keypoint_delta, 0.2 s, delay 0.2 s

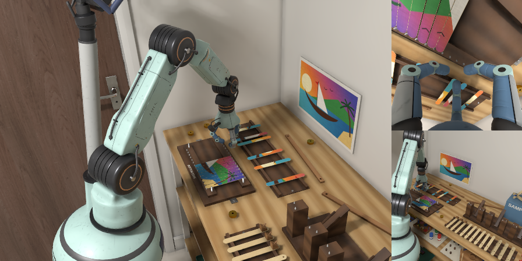R 42 858 1238, -1 100 0, -29 0 96, 30, tips 0 -23 132, 20 11 133, -20 11 133. Base. Camera 1691, -5 54 84, 100 10 0

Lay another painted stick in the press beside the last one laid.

R567502566501500505504500497t500501500i500500500m500500500 B500500500
